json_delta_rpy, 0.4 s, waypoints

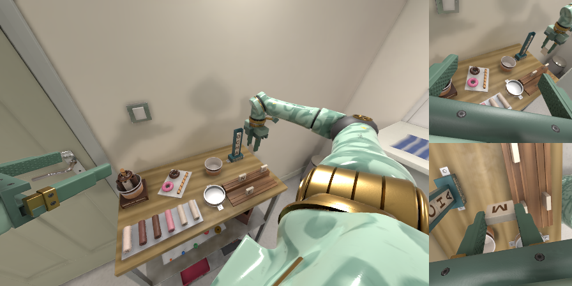R 348 -580 197, -1 -1 -100, -94 35 1, 38. L 396 -23 440, 43 -84 -34, -89 -46 3, 110. Base. Camera 103 -63 616, 56 -58 -59, -72 -69 0

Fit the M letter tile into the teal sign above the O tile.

{"right": {"position": {"x": 47.8, "y": -23.2, "z": 49.6}, "rotation": {"roll": -0.1, "pitch": -0.9, "yaw": -51.0}, "grip": 0.26}, "left": {"position": {"x": -0.1, "y": 0.3, "z": 0.0}}}
